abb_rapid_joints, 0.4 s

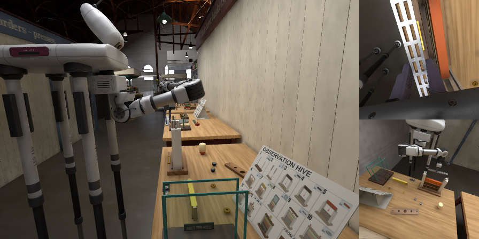R joints 16 104 -76 131 -72 87 28, 446 288 325, 0 7 -100, 100 -1 0, 23. Torso joints 673. Base. Camera 466 -934 560, 5 98 -19, 100 -6 -3
MoveAbsJ [15.8,104.3,-75.9,131.3,-71.8,87.4,28.0], vmax, fine, tool0;
g_MoveTo 23.1;
Set_torso [673.0];
Set_base [0.0,0.0,0.0];

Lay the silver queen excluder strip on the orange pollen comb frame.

MoveAbsJ [17.4,103.8,-76.2,130.4,-72.5,87.6,25.9], vmax, fine, tool0;
g_MoveTo 0.0;
